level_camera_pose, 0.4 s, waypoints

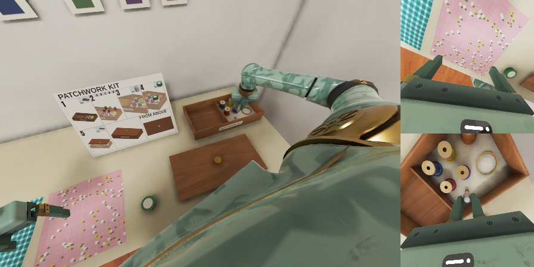R 204 493 519, 2 99 17, 100 -1 -9, 19. L -428 434 0, 0 100 0, 81 0 59, 110. Base. Head -36 54. Camera 593, 0 81 58, 100 0 0
R551623380502599517600499491019 L393609250500600500581500559110 B500500500 E500500

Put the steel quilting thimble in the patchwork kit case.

R551625380502599517600499491012 B501500499 E499499
